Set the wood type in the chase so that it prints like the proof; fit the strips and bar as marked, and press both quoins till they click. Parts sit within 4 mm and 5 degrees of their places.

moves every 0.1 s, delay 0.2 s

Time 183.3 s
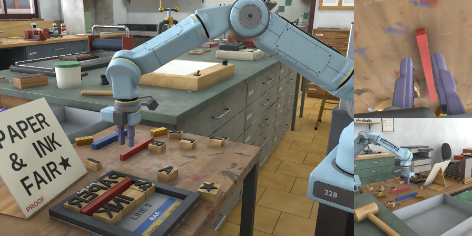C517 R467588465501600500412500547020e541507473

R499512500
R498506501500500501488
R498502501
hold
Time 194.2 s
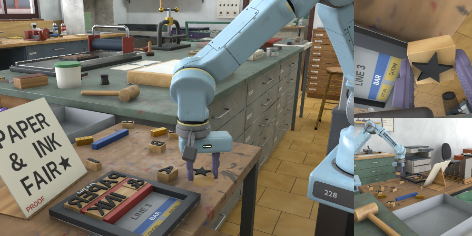C517 R508583413500600500598500521041e573484424

R484501477500447500500
R483500478500447500500
R483500478499447500500
R483500478499446500500
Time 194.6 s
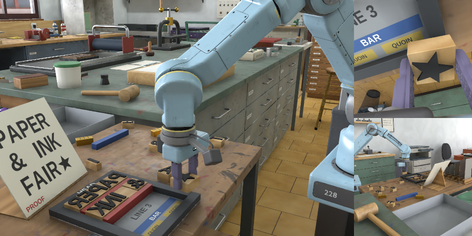C517 R500582402501600501544499590041e564490427

R484500478499447500500
R483501477499447500500
R483501478499446501500
R485501480499450501500
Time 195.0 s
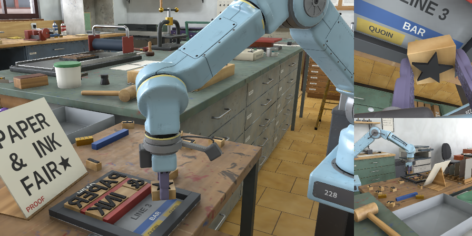C517 R493582393501600501476499597041e558495428

R487502482499456500500
R489505487500467500500
R493506491500479501500
R497504495499490501500
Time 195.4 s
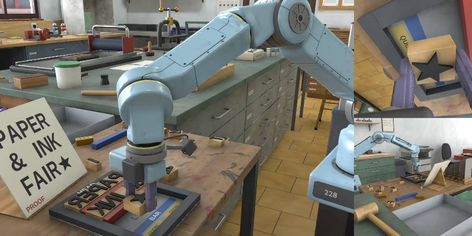C517 R487583385500600500419500558041e551504428

R499501498499497500500
hold
hold
R500506502501500500500
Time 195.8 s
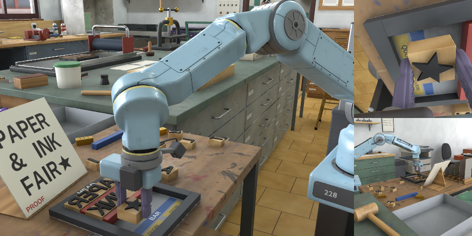C517 R485585383500600500412500547041e549508427

R500511502
R500514501
R500513499
R499510498
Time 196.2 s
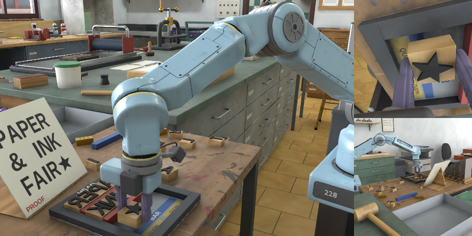C517 R485588384500600501412499547041e549508427

R498506497
hold
R500501499500500500510
hold
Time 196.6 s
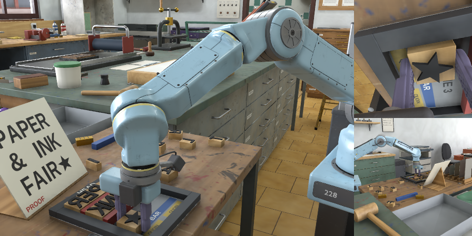C517 R485591383500600501412499547041e547511426

R500501500
hold
hold
hold
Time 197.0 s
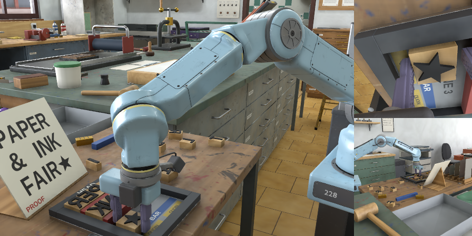C517 R485592383500600501412499547051e547511426

hold
R500500500500500500493
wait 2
R500499500
R500492500
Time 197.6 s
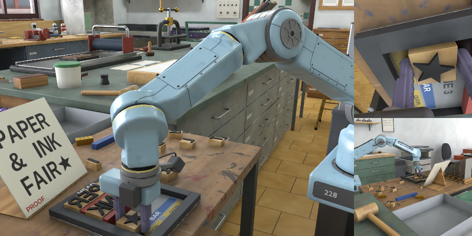C517 R485592383500600501412499547044e547511426

R501485501
R502478505
R502475513500499500509
R505482531500498500500
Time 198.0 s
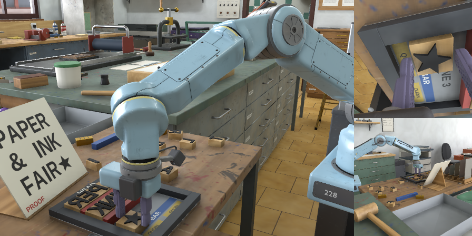C517 R485587383500600501412499547044e548510426

R508492547500496500500e506471535
R510497558500496500500
R511499563500495500500
R512500564500495500500
